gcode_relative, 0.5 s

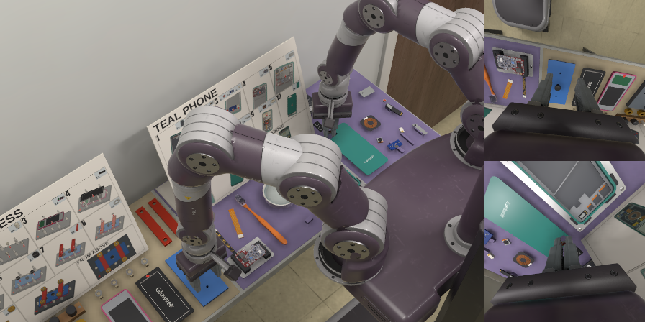R 432 -138 42, -1 -1 -100, 62 78 -1, 8. L 286 373 91, 0 0 -100, 0 100 0, 45. Base. Camera -296 679 1401, 48 -35 -81, -63 -77 -4

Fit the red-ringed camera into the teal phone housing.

T1 G91 G1 X-4.0 Y60.6 Z2.7 A-0.7 B-0.3 C-41.2 S7.0
T2 G91 G1 X0.2 Y0.3 Z-0.2
